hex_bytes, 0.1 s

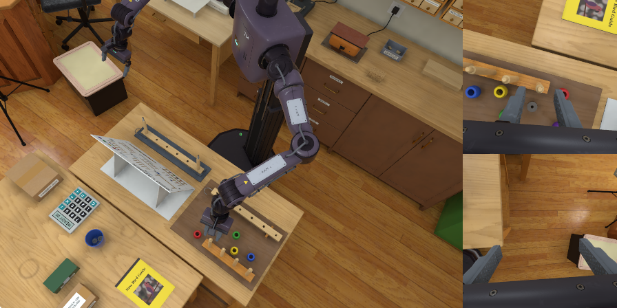R -438 1214 1083, -33 94 -10, -83 -24 51, 110. L 40 1273 319, -14 94 -31, -91 0 42, 40. Base. Camera 2326, 8 88 47, 100 -9 0

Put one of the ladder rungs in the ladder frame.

8008008008008008000007E08058DB800800800A33800800800
